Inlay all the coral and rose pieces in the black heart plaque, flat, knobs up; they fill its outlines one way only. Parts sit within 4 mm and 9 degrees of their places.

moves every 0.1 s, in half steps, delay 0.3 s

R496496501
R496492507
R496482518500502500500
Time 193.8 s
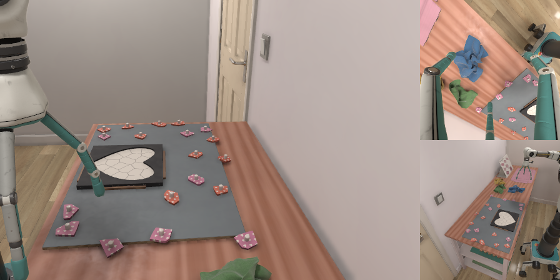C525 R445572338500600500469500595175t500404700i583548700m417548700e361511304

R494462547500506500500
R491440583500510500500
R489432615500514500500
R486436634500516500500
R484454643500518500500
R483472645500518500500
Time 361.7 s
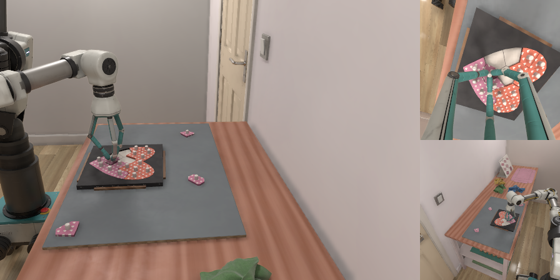C525 R427624481502600500600498503007t500490698i508504698m491505699e356561421

R498498501t500504499i494497498m506496498
Rt500501500i500500501m500500501
R498496501t500499500i501500500m499500500
R499494502t500498500i501501500m499501500
R499488502t500498499i502501499m498501499
R499480502t500501499i499500499m501499499
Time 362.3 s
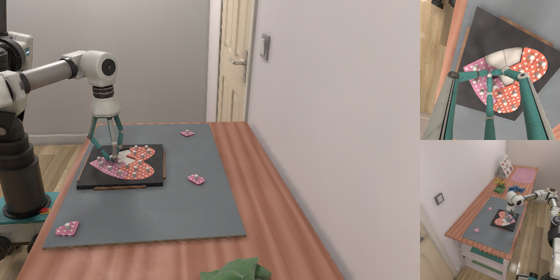C525 R427624480503600500600498503009t500489699i509505699m490505700e356561421

R498464499t500496500i505503500m496502500
R497452488t500489501i510506500m491506500
R496452460t500486501i513507501m488508501
R494458429i509505501
R492472399
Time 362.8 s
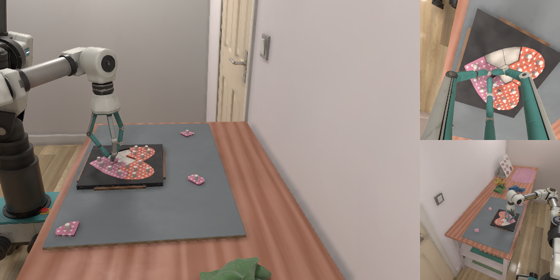C525 R427620480503600500600497503021t500483699i514508699m485508699e356560421

R490484378
R490492368
R489496364499500502500
R490496362
R490496362e452498492
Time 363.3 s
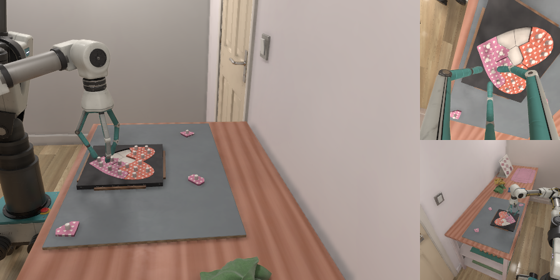C525 R426615461502600500600498503041t500473699i523513700m477514700e345558418

R490496362e457502495
R488496362
R488498362500500500500
R489498364
R489498366
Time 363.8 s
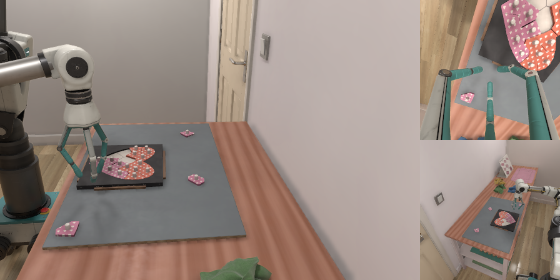C525 R425614433501600500600499503041t500473699i523513700m477514700e334557416

R491498374498500501500
R491498397
R493500425
R495502456498500501500
R496502478
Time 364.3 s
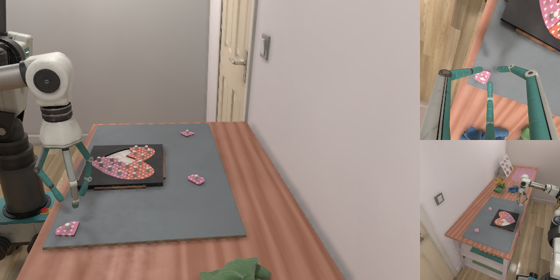C525 R424615407501600501600499503041t500473699i523513700m477514700e332556416

hold
hold
hold
hold
R499508502t500504501i495497500m505497500
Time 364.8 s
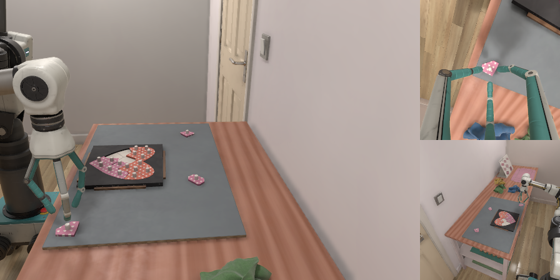C525 R423616401500600500600500503041t500473699i523513700m477514700e332556416

R498518501t500509501
R496532499t500505500m505497500
R496540499t500505500i496498500m505497500
R496542501t500505498i494497498m506496498
R498536501t500502500i498499500m502499500
R498526501t500505500i496498500m504498500
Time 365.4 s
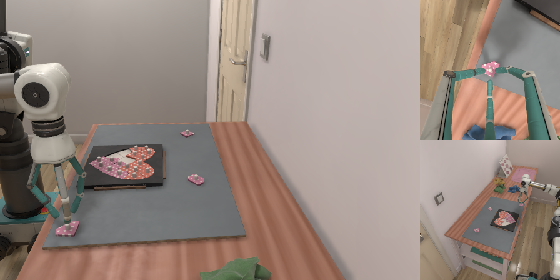C525 R423620401500600500600500503027t500480700i518510700m483510700e331556416

R498516501t500503501
Rt500505500i496498500m504498500
R497502503t500505500i496498500m504498500
Ri497498500m504498500
Rt500501500i501500500m503498500
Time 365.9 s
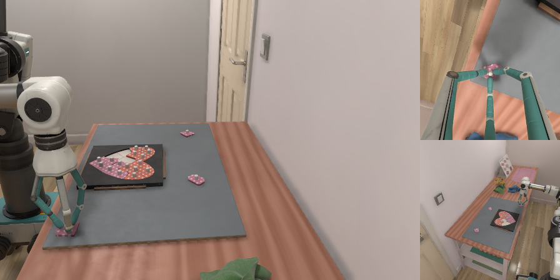C525 R423626400500600500600500503013t500487700i512507699m489507699e331556416

Rt500504498i495497498m504497498
Rt500508497i490494496m509495496
R499496502m508495496
R499488502
R499478504t500506498
R499458513500492500500
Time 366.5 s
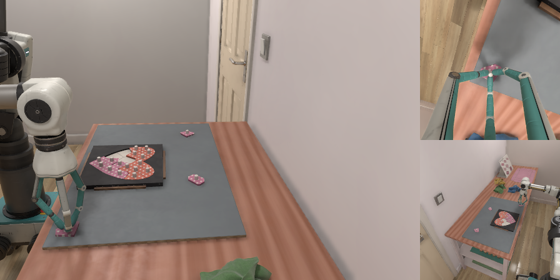C525 R423626400500600500600500503007t500491699i510506699m492505699e331556416

R499440527500480500500e510508499
R502438562500454500500
R503448596501430502500
R504466625501408502500
R506480641500396500500
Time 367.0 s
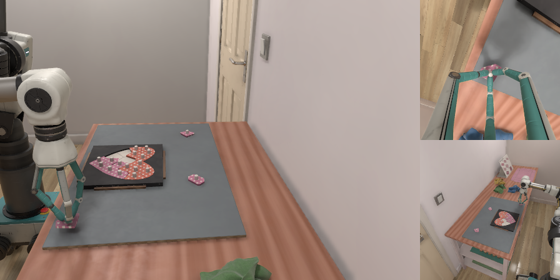C525 R423619404501600500599499513007t500491699i510506699m492505699e331557416

R507490649500390500500
R505496652500388500500
R505496652501386502500
R505498652502386501500
R505498652502386501500
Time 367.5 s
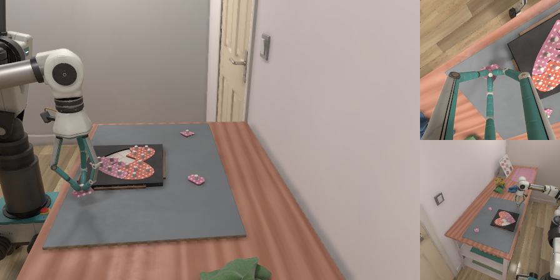C525 R425615431500600500568500573007t500491699i510506699m492505699e334557416

R505498652502386499500
R505496652502386499500
R505498652502388499500i491494496m508497497
R507500649502390499500
R504504642502394499500e588506528
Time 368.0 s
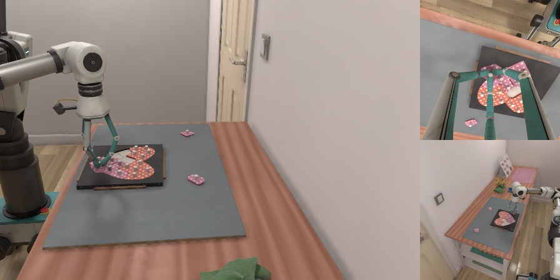C525 R426615461500600500496500600007t500491699i510506699m492505699e346558418

R503514619502410499500e573504526
R502520593500430500500
R501526558500456500500
R500526531
R497522513
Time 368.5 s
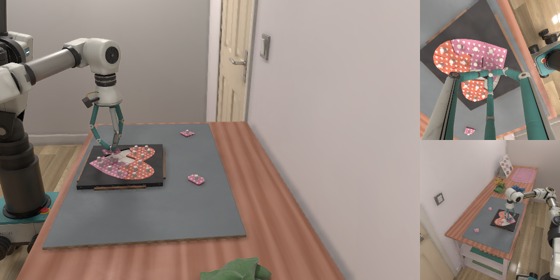C525 R427617487500600500434500575007t500491699i510506699m492505699e363559423

R497512505502498499500
hold
hold
hold
R499498502
